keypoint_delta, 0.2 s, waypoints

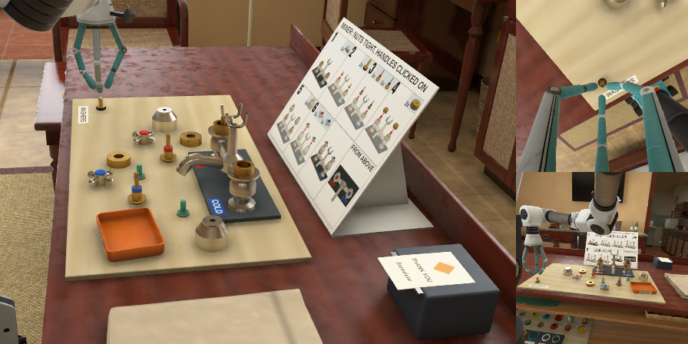R -327 557 1485, 0 100 0, -78 0 -63, 21, tips 0 -17 199, 15 8 199, -15 9 200. Base. Camera 626, 3 45 89, 100 -6 0

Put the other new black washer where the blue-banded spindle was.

R499526500503501503496501497t500500499i500500500m500500500 B501500500
